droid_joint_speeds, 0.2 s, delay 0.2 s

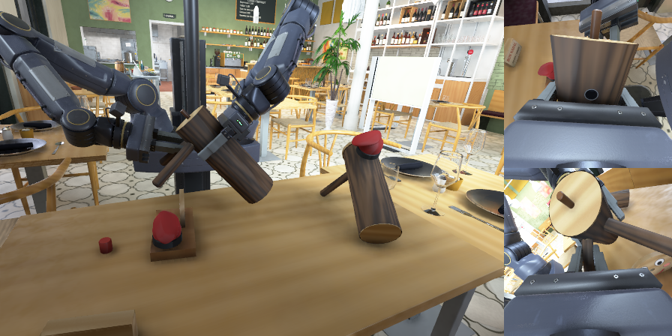R joints 56 45 49 115 36 47 -95, 414 -92 984, 10 98 -20, 82 -19 -53, 19. L joints -6 37 13 100 29 43 76, 452 -48 983, -5 -73 -68, -99 12 -6, 90. Torso joints 504. Base. Camera 1088 -156 1188, -87 32 -36, 33 94 5

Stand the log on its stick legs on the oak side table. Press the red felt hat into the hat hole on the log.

[0.00, 0.00, 0.00, 0.00, 0.00, 0.00, 0.00, 0.68, 0.00, 0.00, 0.00, 0.00, 0.00, 0.00, 0.00, 0.27, 0.000, 0.000, 0.000, 0.00]
